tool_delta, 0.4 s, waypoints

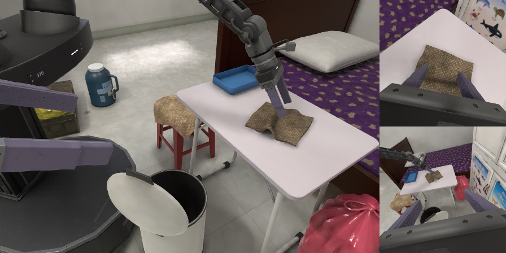R -129 193 246, 70 50 51, 59 0 -81, 110. L 310 463 697, 48 84 -25, -47 0 -89, 75. Camera 1082, 1 62 78, 100 -1 0

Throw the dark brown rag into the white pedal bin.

R483500510500500500500 L490501516
